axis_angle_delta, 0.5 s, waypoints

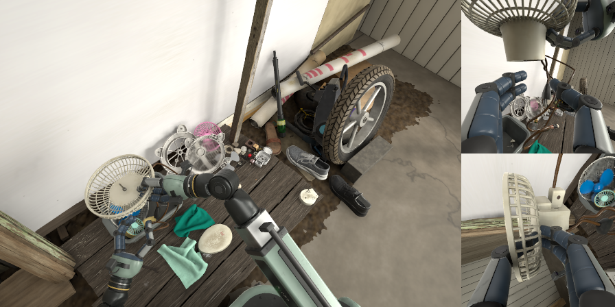R 639 -33 614, 70 55 -46, -35 -30 -89, 0, tips 0 -5 145, 12 8 146, -12 8 146. L 613 19 505, 54 -79 29, -84 -52 16, 36, tips 0 27 145, 12 -26 147, -12 -26 147. Camera 250 83 1340, 36 -43 -82, -68 -72 8

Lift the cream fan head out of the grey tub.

right position: 0.0 0.0 0.2; rotation: 0.50 -0.86 0.01 0.5; thumb: 0.0 3.1 -2.2; index: 0.0 -2.8 -1.8; middle: 0.0 -2.4 -1.2
left position: 0.2 -4.3 0.0; rotation: -0.96 -0.01 0.29 19.9; gripper: 3.7; thumb: 0.0 0.1 0.0; index: 0.0 0.0 0.0; middle: 0.0 0.0 0.0
